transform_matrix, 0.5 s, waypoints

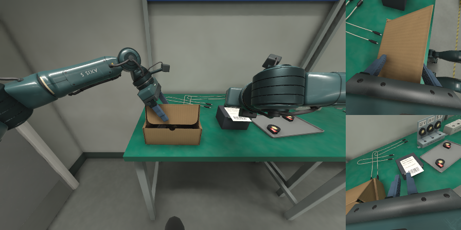R 466 -217 178, 81 -26 -53, -30 -95 2, 17. L 509 34 126, 4 -50 -86, -100 1 -6, 88. Base. Head 1 33. Camera 118 1 355, 84 1 -54, 1 -100 0
right matrix: 0.511 -0.301 0.805 0.466 -0.145 -0.953 -0.265 -0.217 0.848 0.019 -0.530 0.178; gripper: 0.017
left matrix: -0.033 -0.998 0.044 0.509 -0.863 0.006 -0.504 0.034 0.503 -0.055 -0.862 0.126; gripper: 0.088
base: 0.000 0.000 0.000
head: 0.012 0.569

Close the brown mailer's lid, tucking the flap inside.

right matrix: 0.511 -0.301 0.805 0.466 -0.145 -0.953 -0.265 -0.217 0.847 0.019 -0.531 0.178
left matrix: -0.105 -0.979 0.172 0.504 -0.866 0.006 -0.499 0.034 0.488 -0.202 -0.849 0.110
